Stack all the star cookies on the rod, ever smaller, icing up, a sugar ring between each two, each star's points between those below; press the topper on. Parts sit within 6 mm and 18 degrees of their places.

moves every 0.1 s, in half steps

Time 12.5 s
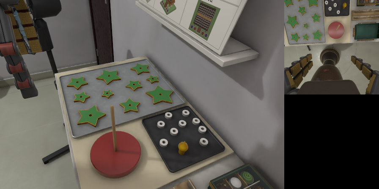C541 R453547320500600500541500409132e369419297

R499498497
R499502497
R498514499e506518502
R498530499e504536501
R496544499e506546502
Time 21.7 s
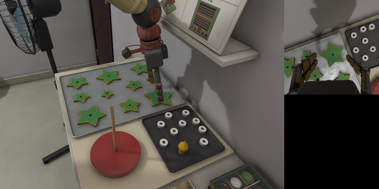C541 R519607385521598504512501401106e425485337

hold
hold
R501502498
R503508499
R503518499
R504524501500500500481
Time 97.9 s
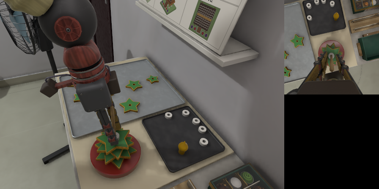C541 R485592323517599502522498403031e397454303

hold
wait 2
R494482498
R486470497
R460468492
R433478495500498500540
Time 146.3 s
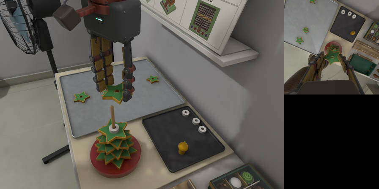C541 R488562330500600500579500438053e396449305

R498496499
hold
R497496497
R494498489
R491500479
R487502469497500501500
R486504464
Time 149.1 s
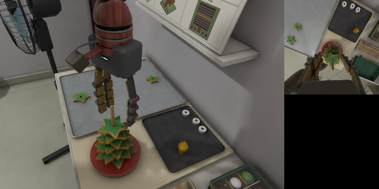C541 R491578329500600499578500438067e404455306

R573518560516520493500
R574534551523524492500
R573538544526526489500
R574540541528528490500
R577540544528528490500
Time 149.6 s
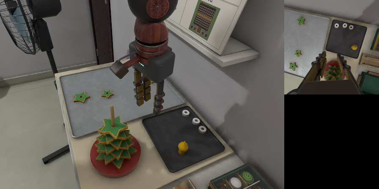C541 R509586343506599515565507425040e418466309

R581544546526526489500
R585548547523526490500
R583548546521522491500
R579544545516520492500
R563534536514514493500
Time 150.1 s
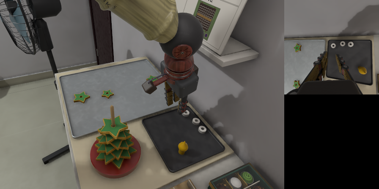C541 R534600357519593532547521414032e432482312

R545522527511510494500
R529512514
R517504507503504497500
R506500502
R502498501501502498500
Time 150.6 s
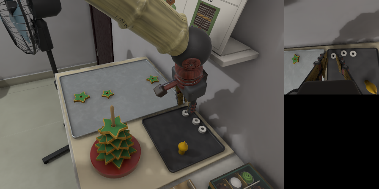C541 R542604362523590536543524413032e437489314

hold
hold
hold
R498500506
R496504516
R494510526
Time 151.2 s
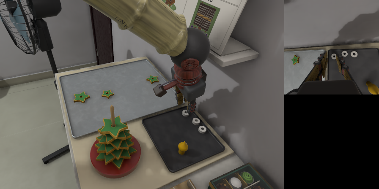C541 R542605363523590536542524413032e437490315

R494514530
R495514522
R495512507
R491506494501500503500
R484500485500500504500
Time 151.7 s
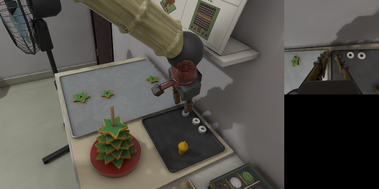C541 R541609368523590536542524413032e437492317

R476498475496500509500
R471498469495500513500
R476498473496500511500
R483496482497500507500
R489486491
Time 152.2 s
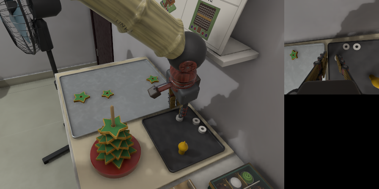C541 R535609361515593533540525412032e437490315

R495476496497500501500
R496478494492502499500
R496488490486506498500
R495494485477508497500
R497494481474508496500
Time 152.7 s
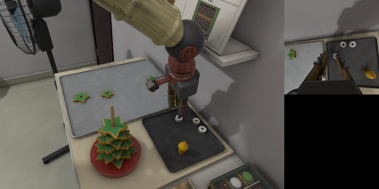C541 R534606359516596523537515408032e435487317

R498494484476506495500
R499494487482506497500
R497496490488504497500
R498496495494502500500
R497496497
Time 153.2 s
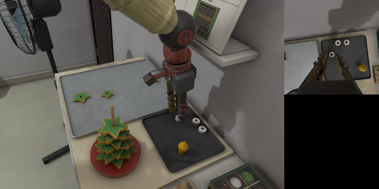C541 R534606356519598508533501406032e433486321

R499496497498500499500
hold
hold
hold
R499502497
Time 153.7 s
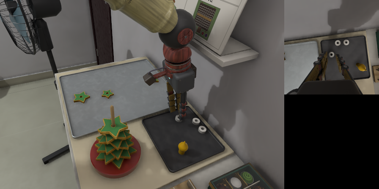C541 R534606356520598507533500406032e433486321

R501510498
R500518500
R502524501500500500486
R502520501
R503512499
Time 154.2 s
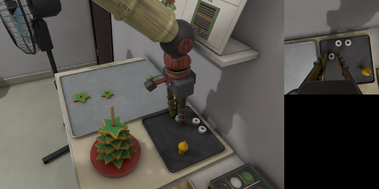C541 R535611357519598507533500406031e435490322

hold
hold
hold
R498498499
hold
hold
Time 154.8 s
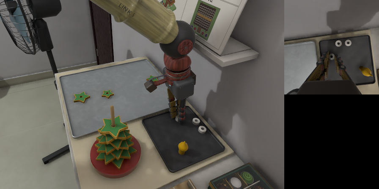C541 R535612357520598507533500406020e435490322

R493484497
R485468494
R468446483
R447434470500502500500
R436422461500504500500
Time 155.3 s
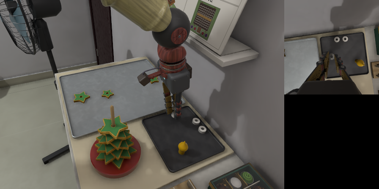C541 R529603354520598507533500405020e429480319

R435420457500504500500
R441420455499504502500
R441420455499506502500
R441420455499506502500
R439418454499506502500
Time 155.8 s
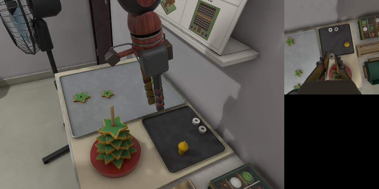C541 R513582342521598506528500404020e411461311

R439418454
R439420454499504502500
R438428451499506502500
R436438450499506504500
R444462458
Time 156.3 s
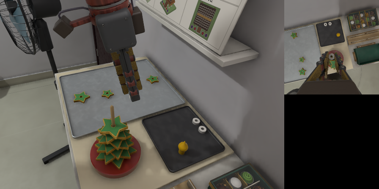C541 R496563329521598505524500403020e390447302

R454486469499502502500
R470502479499502502500
R484502487
R492500493
R495496496
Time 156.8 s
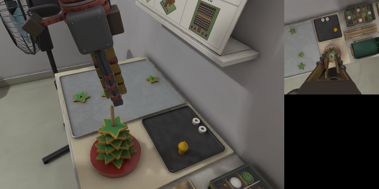C541 R489562324520598505523500403020e384445300

hold
hold
hold
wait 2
R489500496
R480502492
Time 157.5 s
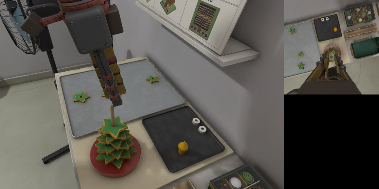C541 R488562324520598504523500403020e383445300

R482506491
R490510494
R494518498
R498524499
R498532499
